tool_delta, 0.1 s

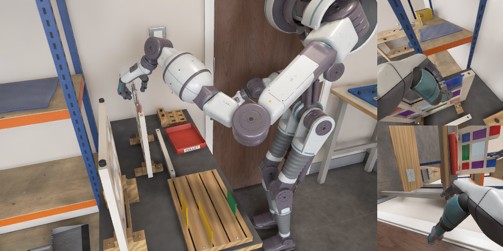R 160 794 1412, -45 69 57, -78 1 -62, 119, tips 21 -14 152, 30 130 154, 6 130 154. L -250 500 1090, -5 94 34, 97 -4 24, 39, tips 38 -24 153, 30 -82 155, 6 -84 155. Base. Camera 774, -2 53 85, 100 4 0

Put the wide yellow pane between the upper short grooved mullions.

Rt500500500i500500500m500500500 L500500500500500500498t493495501i500497500m500499500
